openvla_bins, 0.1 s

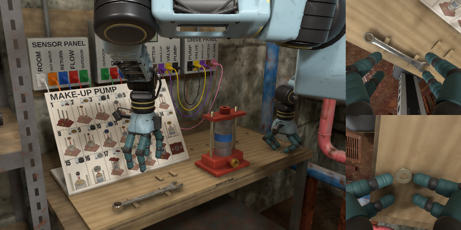R 410 140 1155, 0 96 28, -77 -18 61, 26, tips 18 -21 109, 19 21 109, -19 21 109, -19 -21 109. L -75 117 818, 0 96 29, 41 -26 87, 68, tips 18 43 131, 19 -42 131, -19 -42 131, -19 42 131. Base. Camera 464, 0 -96 -28

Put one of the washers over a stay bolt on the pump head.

128 128 128 128 128 128 36 128 128 128 128 128 128 128 128 128 128 128 128 128 128 128 128 128 128 156 128 128 128 128 128 128 128 128 128 128 128 128 128 128 128
